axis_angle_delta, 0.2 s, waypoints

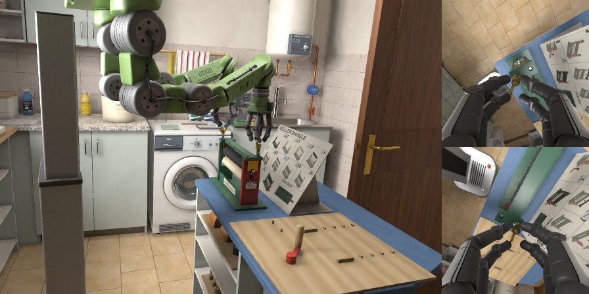R 544 -84 271, 0 -2 -100, 91 41 -1, 15, tips 18 -15 146, 18 16 147, -18 16 147, -18 -15 146. L 546 217 271, -1 1 -100, 79 -62 -1, 15, tips 19 15 147, 18 -16 147, -18 -16 146, -18 15 146. Base. Camera -118 -1154 524, 42 88 -23, 91 -42 6

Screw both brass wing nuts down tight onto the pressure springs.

right position: 0.0 -0.1 -0.1; rotation: 0.00 0.00 1.00 29.5; thumb: 0.0 0.1 0.0; index: 0.0 0.1 -0.1; middle: 0.0 0.1 0.0; ring: 0.0 0.0 0.0
left position: 0.0 0.0 0.0; rotation: 0.01 -0.01 1.00 29.6; gripper: 1.4; thumb: 0.0 -0.1 -0.1; index: 0.0 0.0 0.0; middle: 0.0 0.1 0.1; ring: 0.0 0.0 0.0
base: 0.0 0.0 0.0
